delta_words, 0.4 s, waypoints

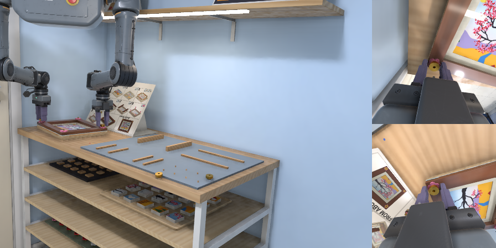R -408 344 1719, 0 100 0, -79 0 -61, 33. L -738 344 1769, 0 100 0, 80 0 -61, 33. Base. Camera 402, 1 18 98, 100 -6 0

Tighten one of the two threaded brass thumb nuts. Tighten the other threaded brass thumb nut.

R up 1 ccw 48 L away 1 ccw 48 B500500500
